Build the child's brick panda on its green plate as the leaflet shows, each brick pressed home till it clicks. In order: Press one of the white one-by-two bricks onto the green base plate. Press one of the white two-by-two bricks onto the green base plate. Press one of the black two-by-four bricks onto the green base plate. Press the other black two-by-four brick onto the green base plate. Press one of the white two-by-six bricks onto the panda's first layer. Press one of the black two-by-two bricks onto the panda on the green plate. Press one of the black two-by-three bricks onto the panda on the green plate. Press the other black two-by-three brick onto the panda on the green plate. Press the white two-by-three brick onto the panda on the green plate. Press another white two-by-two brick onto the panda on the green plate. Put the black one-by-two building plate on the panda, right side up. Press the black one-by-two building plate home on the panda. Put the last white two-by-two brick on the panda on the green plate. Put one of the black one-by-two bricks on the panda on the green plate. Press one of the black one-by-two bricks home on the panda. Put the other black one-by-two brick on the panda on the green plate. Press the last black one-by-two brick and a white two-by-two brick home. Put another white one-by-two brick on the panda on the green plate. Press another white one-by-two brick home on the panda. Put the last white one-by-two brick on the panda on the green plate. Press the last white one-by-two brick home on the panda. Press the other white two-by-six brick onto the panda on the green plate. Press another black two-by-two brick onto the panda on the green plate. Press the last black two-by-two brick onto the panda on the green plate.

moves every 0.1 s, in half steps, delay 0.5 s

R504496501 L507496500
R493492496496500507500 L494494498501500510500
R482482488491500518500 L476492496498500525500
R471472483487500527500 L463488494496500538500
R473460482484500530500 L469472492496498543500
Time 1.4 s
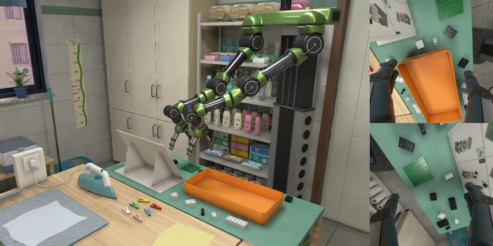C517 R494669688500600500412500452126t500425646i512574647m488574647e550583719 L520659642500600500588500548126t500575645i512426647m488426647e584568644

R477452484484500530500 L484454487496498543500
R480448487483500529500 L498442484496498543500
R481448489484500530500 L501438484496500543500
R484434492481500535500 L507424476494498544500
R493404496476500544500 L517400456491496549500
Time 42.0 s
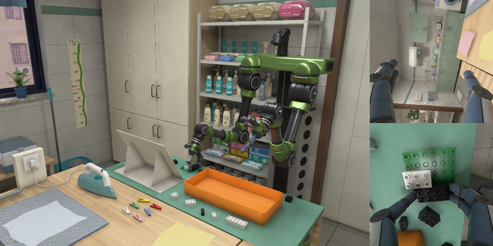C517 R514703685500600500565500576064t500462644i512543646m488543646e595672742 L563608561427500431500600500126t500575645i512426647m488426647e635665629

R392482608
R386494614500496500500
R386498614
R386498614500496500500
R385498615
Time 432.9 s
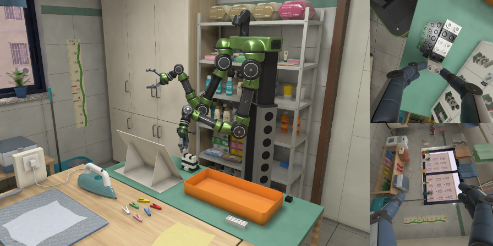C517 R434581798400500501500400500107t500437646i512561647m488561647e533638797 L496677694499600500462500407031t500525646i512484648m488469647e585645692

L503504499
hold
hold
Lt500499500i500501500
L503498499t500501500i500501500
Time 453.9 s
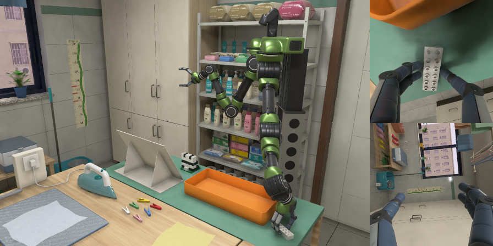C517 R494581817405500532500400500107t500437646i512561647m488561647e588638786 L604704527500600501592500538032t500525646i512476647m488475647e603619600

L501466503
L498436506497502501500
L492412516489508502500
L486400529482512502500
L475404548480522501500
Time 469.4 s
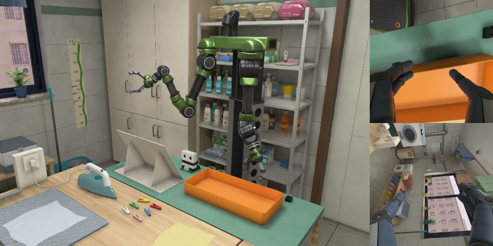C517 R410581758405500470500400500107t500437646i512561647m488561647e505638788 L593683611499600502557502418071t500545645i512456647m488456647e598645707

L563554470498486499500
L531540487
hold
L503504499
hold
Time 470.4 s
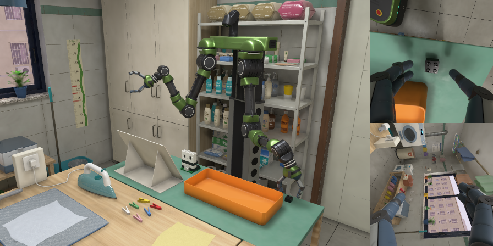C517 R410581758405500470500400500107t500437646i512561647m488561647e505638788 L633698592499600500578501437071t500545645i512456647m488456647e601644687

L499516502t500488500i500513500m500513500
Lt500488500i500513500m500513500
Lt500488500i500513500m500513500
L502500501t500492498i500507498m500507498
Lt500482492i500514494m500514494
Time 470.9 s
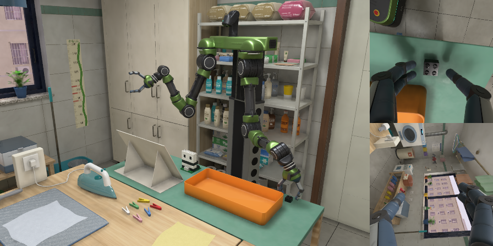C517 R410581758405500470500400500107t500437646i512561647m488561647e505638788 L633702591501600500577500437054t500536646i512464647m488465647e601644687

Lt500471485i500523490m500523490
Lt500470485i500524490m500524490
L501494503t500471485i500525489m500525489
L495466504
L486434507500504500500m500526489
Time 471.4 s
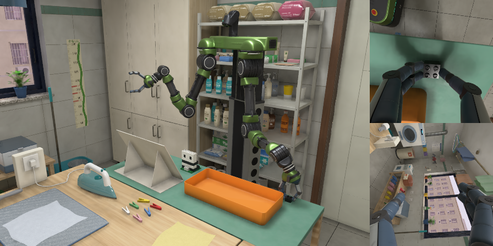C517 R410581758405500470500400500107t500437646i512561647m488561647e505638788 L633704591501600500577499436028t500523646i512478648m488478648e601644687

L455406513500514500500
L423398525502524501500
L392408536502534501500
L372428544502540501500
L359450550502544501500
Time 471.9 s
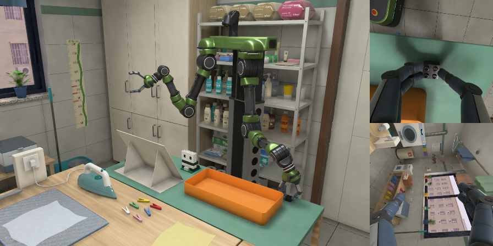C517 R410581758405500470500400500107t500437646i512561647m488561647e505638788 L632702591501600500577499436025t500520644i512478646m488478646e601644688

L354464554501548503500
L353474558501548503500
L354480564501550503500
L354482571501550503500
L357482578502550504500
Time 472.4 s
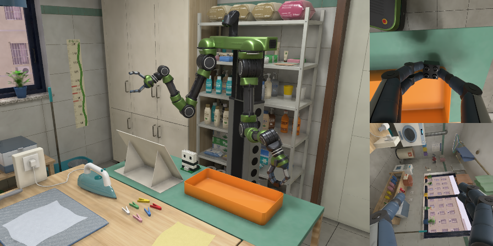C517 R410581758405500470500400500107t500437646i512561647m488561647e505638788 L615683597501600500563499423025t500520644i512478646m488478646e598645695

L362482584503550502500
L367482591503550502500
L372482598501550503500
L378482606502550504500
L384480613502550504500
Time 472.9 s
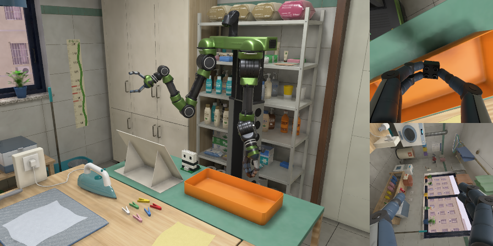C517 R410581758405500470500400500107t500437646i512561647m488561647e505638788 L582677609501600499531499405025t500520644i512478646m488478646e598645706

L388482618502550504500
L395482622502548504500
L400482625502548504500
L403482630502548504500
L408484631501548503500
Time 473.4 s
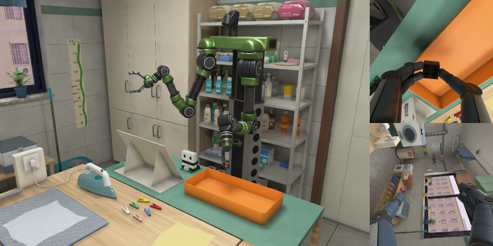C517 R409581758405500470500400500107t500437646i512561647m488561647e505638788 L552672629501600499493500400025t500520644i512478646m488478646e603645712

L413488630502546501500
L421498623502542501500
L442516594503532502500
L466530559503520502500t500472487i500526489
L484526528503510502500
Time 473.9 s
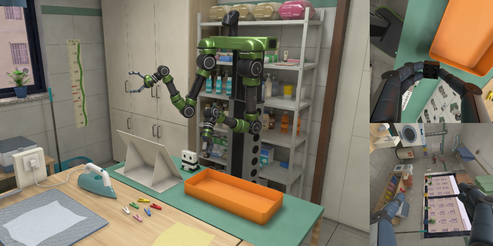C517 R410581758405500470500400500107t500437646i512561647m488561647e505638788 L528668656499600500457499410025t500520644i512478646m488478646e607645710

L495514511
hold
hold
hold
hold
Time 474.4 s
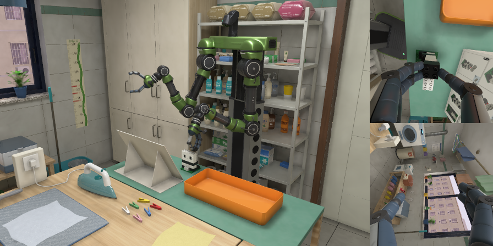C517 R409581758405500470500400500107t500437646i512561647m488561647e505638788 L513669679499600500434499425025t500520644i512478646m488478646e604645706

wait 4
L499500497502500497500
L498500496503500495500
L498504496
L501506498
L502510501
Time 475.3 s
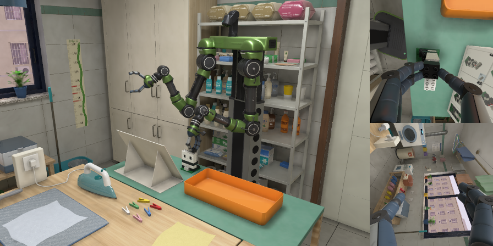C517 R409581758405500470500400500107t500437646i512561647m488561647e505638788 L512671681498600501432500426025t500520644i512478646m488478646e605645706

L502510501
L502512501
L503514499
L503520499
L503524499
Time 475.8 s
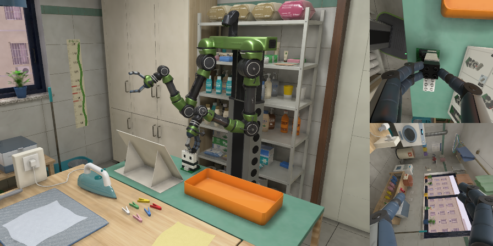C517 R409581758405500470500400500107t500437646i512561647m488561647e505638788 L511672680500600503432502426025t500520644i512478646m488478646e603645706

L503526499t500471485i500525490m500525490
L503524499501500498500
L504510501
L504506501
hold
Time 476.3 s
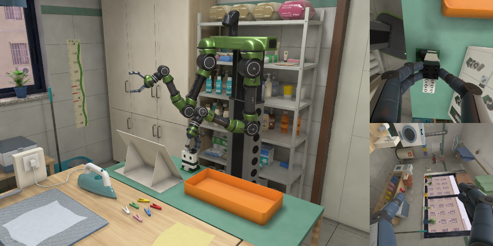C517 R410581759405500470500400500107t500437646i512561647m488561647e505638788 L511673680500600502432502426025t500520644i512478646m488479646e603645706

hold
hold
R480514494486508493500t500503500i500495500m500496500 L502502501t500478490i500519493m500519493
R454534486470518484500t500511500i500488500m500488500 L502500501t500492497i500507498m500507498
R426560477452530475500i500488500m500488500 L502498501t500501500i500499500m500499500
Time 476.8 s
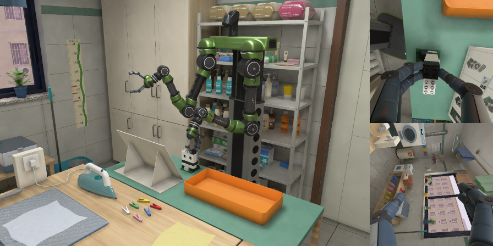C517 R409582758405500470500400500107t500437646i512561647m488561647e505638788 L511674680501600503433503426025t500520643i512478646m488478646e603645706

R414582474440538467500t500511500i500488500m500488500 Lt500502500i500498500m500498500
R415600469433542460500t500511500i500488500m500488500 Lt500503500i500497500m500497500
R424614466432546457500t500511500i500488500m500488500 L503494499t500503500i500497500m500497500
R438624463435548454500t500511500i500488500m500488500 L503474499m500497500
R451630462437548453500t500511500i500489500m500488500 L498448499501496503500t500503501i500498500m500497500
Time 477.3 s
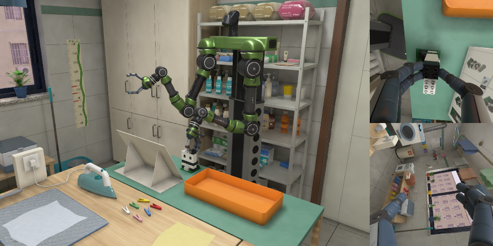C517 R402587757402504479493402516089t500445646i512552646m488552647e503637787 L511674680501600503433503426027t500521643i512477646m488477646e603645706

R467634459441548451500t500511500i500495500m500495500 L482416498511480512500t500503501i500498500
R478636457442550449500t500505500i500495500m500495500 L465394496524458526500t500504501
R492636454445552449500t500501499i500499500m500499500 L445390485538436540500t500503501m500499500
R504636450448552448500t500505498i500494499m500494499 L433394474546420550500t500503501
R518634447451552448500t500501500i500499500m500499500 L428400459552412556500
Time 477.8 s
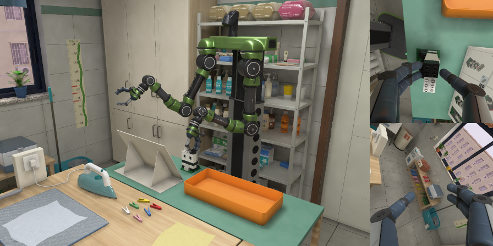C517 R386610750404529504480424561061t500459646i512537646m488537647e499635784 L511671680501600503433503426034t500525644i512473646m488473646e603645706

R529630445453552447500t500506499i500497499m500496499 L430398446553410557500
R539624442456554447500t500500501i500501501m500501501 L437396432552410559500
R547622440457554445500m500501500 L445392420550412558500
R554618437459554446500 L457392409549416557500
R557616437463554447500t500499500 L467392401547418556500
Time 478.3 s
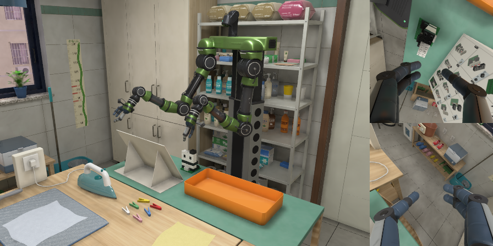C517 R383641740428567518489464593045t500468645i512530646m488530646e495632780 L500649677470593520467510406041t500529645i512472646m488471646e591645703

R560614439467552449500 L483394395547420556500
R557608444471548454500 L496396391545424554500
R544596462479534467500 L510398389543426555500
R529578478486520481500 L522402387543428555500
R516548491494510491500 L537406387543428555500
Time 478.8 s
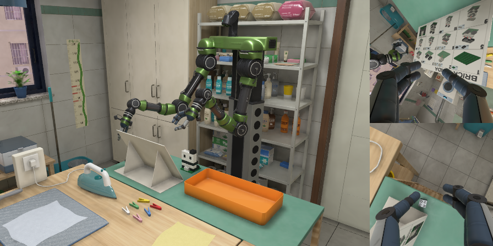C517 R393670727470595513522494597045t500469646i512531647m488530646e491629776 L485625660421560513519545413041t500530645i512472646m488471646e582644697

L548410388543430555500
L561416391543432555500
L570422395543434555500
R502498501 L571434408539440550500
L566446423532450543500
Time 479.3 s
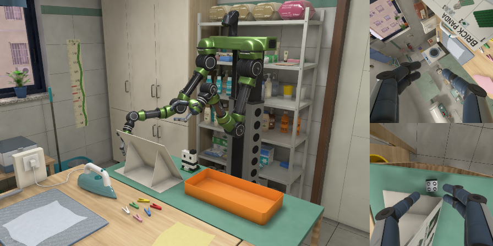C517 R403693717500600500548500588045t500469645i512531647m488531646e489626772 L486602634406523475533581452041t500530645i512472646m488471646e576642690

L546466453520466528500
L523484479
hold
hold
hold
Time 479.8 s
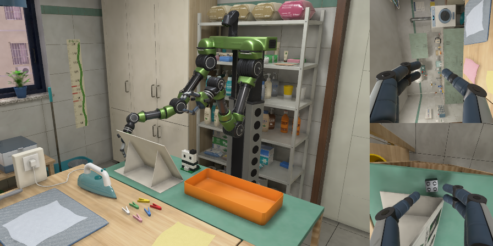C517 R404694717501600500549500587045t500469645i512531647m488531646e488626772 L500584610424502435509599493041t500530645i512472646m488471646e573639681

hold
hold
hold
R500498500 L501498503
hold
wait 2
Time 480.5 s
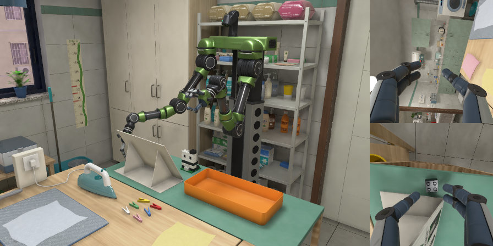C517 R404694717500600500549500587045t500469645i512531647m488531646e488626772 L504581606431500427500600500041t500530645i512472646m488471646e572638678

R502522504499500502500 L503498502
R502544504
R502554504
R501546503
R502530501
hold
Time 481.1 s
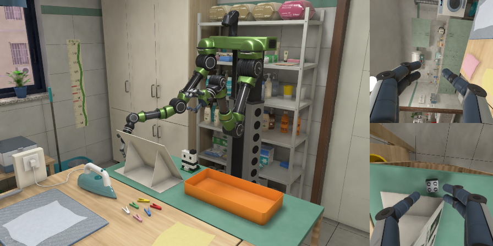C517 R404694717500600500549500587045t500469645i512531647m488531646e488625772 L504581606431500427500600500041t500530645i512472646m488471646e572638678

hold
hold
Rt500504500i500495499m500496500
Rt500512500i500487499m500488500
Rt500512500i500487500
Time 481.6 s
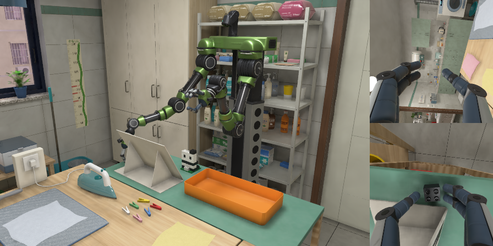C517 R403704717500600500549500587045t500469645i512531647m488531646e486624771 L504581606431500427500600500041t500530645i512472646m488471646e572638678

Rt500508500i500493500m500493500
Rt500508497i500494498m500494498
Rt500520491i500485494m500485495
Rt500531484i500476490m500476490
Ri500476490m500476490
Rt500530485i500473489m500473489
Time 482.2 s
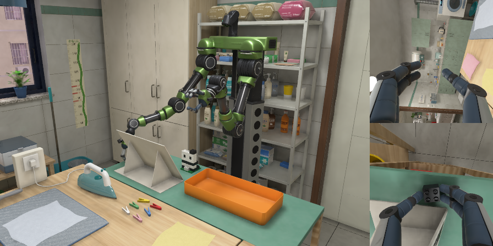C517 R404704717500600500549501587029t500477646i512522647m488523647e486624771 L504581606431500427500600500041t500530645i512472646m488471646e572638678

hold
hold
R502464501
R502428501
R502384501
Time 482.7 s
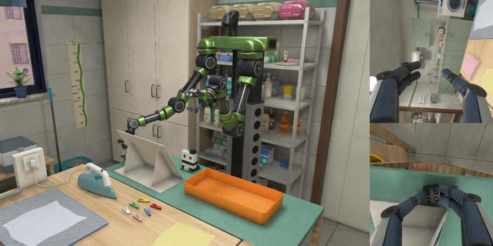C517 R404704717500600500549500587025t500480644i512522646m488522646e486624771 L504581606431500427500600500041t500530645i512472646m488471646e572638678

R502358501
R503344499
R509344497501496498500
R542366487501484498500
R580398477501468498500
R620442467503452499500
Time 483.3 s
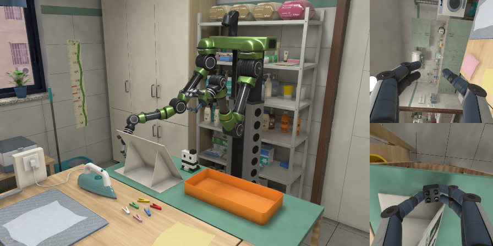C517 R403694717499600499549501587025t500480644i512522646m488522646e489626773 L504581606431500427500600500041t500530645i512472646m488471646e572638678

R644474461503444499500
R658494458503438499500
R661500456503436499500
R661504456503436499500
R660504455502436497500
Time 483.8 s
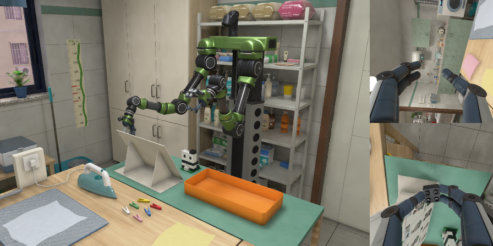C517 R410663715499600499542501591025t500480644i512522646m488522646e491628772 L504581606431500427500600500041t500530645i512472646m488471646e572638678

R660504455502436497500
R660502455502436497500
R661504456504436498500
R660504458504436498500
R655510459502438497500
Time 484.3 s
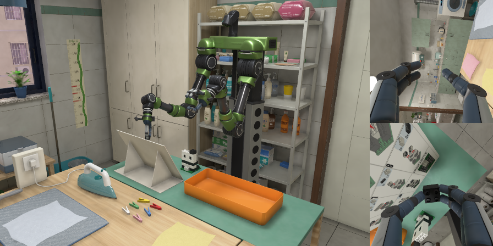C517 R443660706498600501497499600025t500480644i512522646m488522646e507636773 L504581606431500427500600500041t500530645i512472646m488471646e572638678

R644516461502444497500t500529486i500472488m500473488
R607528473502458497500
R567538482499474497500
R531530494499488497500
R513516499
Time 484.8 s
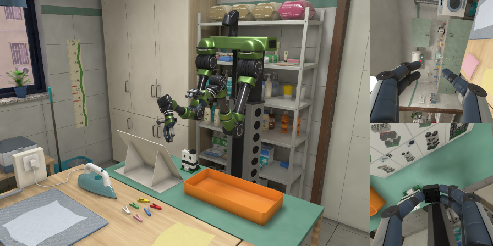C517 R478661696497600503451496587025t500480644i512522646m488522646e519639773 L504581606431500427500600500041t500530645i512472646m488471646e572638678

hold
hold
hold
hold
hold
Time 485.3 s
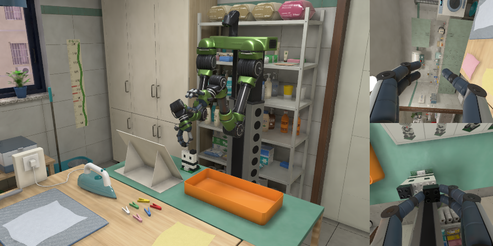C517 R500667690497600503428496569025t500480644i512522646m488522646e526641772 L504581606431500427500600500041t500530645i512472646m488471646e572638678

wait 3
R499500504499498502500
R499504504501498503500
R499516504
R499528504
R501528503
R501520503
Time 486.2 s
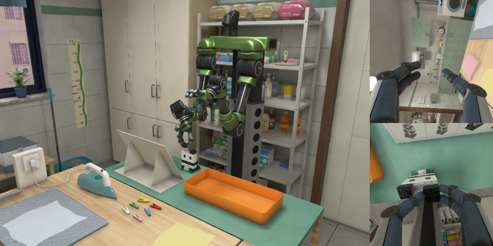C517 R500667690498600503427496569025t500480644i512522646m488522646e526641773 L504581606431500427500600500041t500530645i512472646m488471646e572638678

R501512503t500528487i500472487
R501510503
R501512503
R502514501
R501520503
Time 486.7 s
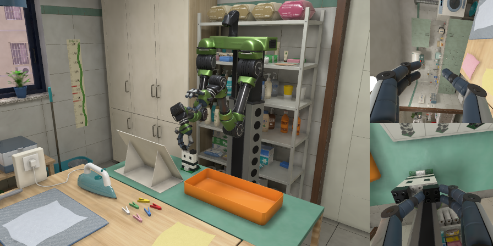C517 R500672691497600504427495568025t500480644i512522646m488522646e526641774 L504581606431500427500600500041t500530645i512472646m488471646e572638678

R501524503
Rt500530485i500474490m500474490
hold
R501514503
R501508503
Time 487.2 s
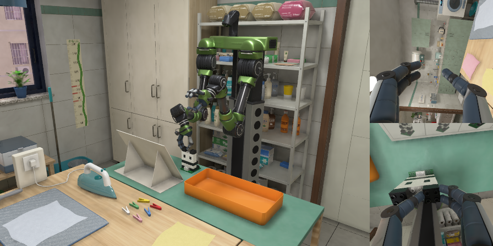C517 R500674691497600503427495568025t500480644i512521646m488522646e527641774 L504581606431500427500600500041t500530645i512472646m488471646e572638678

hold
hold
hold
R501504503t500523490i500480493m500480493
R501500503t500508497i500493498m500493498
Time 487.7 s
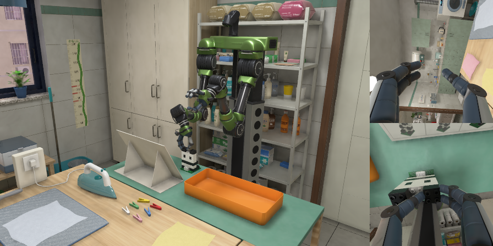C517 R500675690497600503427496568025t500480644i512522646m488522646e527641775 L504581606431500427500600500041t500530645i512472646m488471646e572638678

R501498503t500499500i500501500m500501500
Rt500498500i500502500m500502500
Rt500497500i500503500m500503500
R501494503t500497500i500504500m500504500
R501474503t500486501i500512500m500511500
R503448507t500480501i500518500m500517500
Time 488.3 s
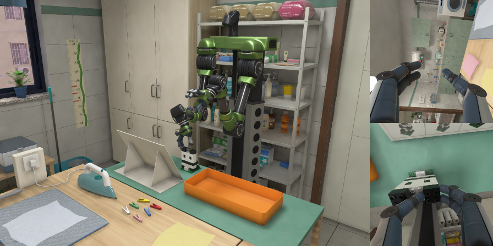C517 R500674690497600504427495568027t500479644i512523646m488523646e527641774 L504581606431500427500600500041t500530645i512472646m488471646e572638678

R514424533494500501500i500515500
R525410567492500502500
R537410599488500504500
R544418614488500504500
R543434608489500505500
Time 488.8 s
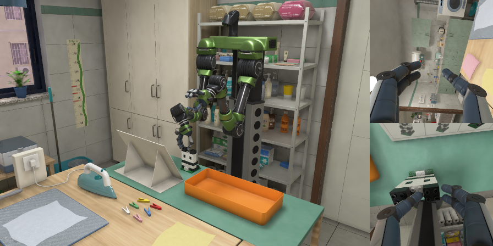C517 R500672691497600503427495568043t500470645i512531647m488531647e527641774 L504581606431500427500600500041t500530645i512472646m488471646e572638678

R535448588491500503500
R522470553
R511486524
Rt500499501
hold
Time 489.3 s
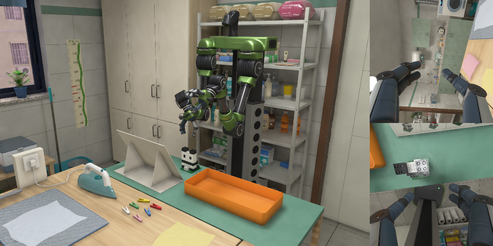C517 R506653707494600495427499568069t500457645i512543647m488543646e531644784 L504581606431500427500600500041t500530645i512472646m488471646e572638678

hold
hold
hold
R501500503
hold
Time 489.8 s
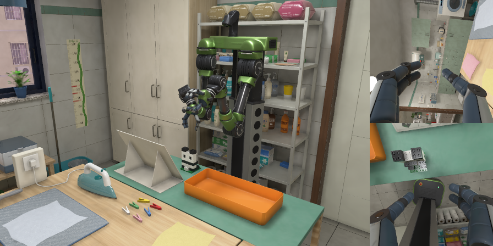C517 R509648716493599492427500568070t500456645i512543647m488543646e535645792 L504581606431500427500600500041t500530645i512472646m488471646e572638678

hold
R501500503 L501498503
hold
hold
hold
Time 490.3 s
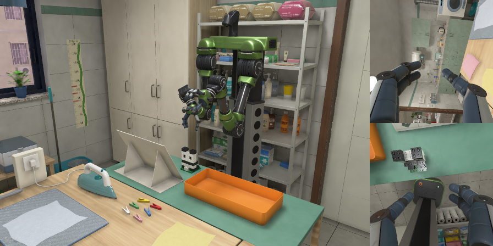C517 R509648716493599492427500568070t500455646i512543647m488543646e535645792 L504581606431500427500600500041t500530645i512472646m488471646e572638678

hold
hold
hold
hold
hold
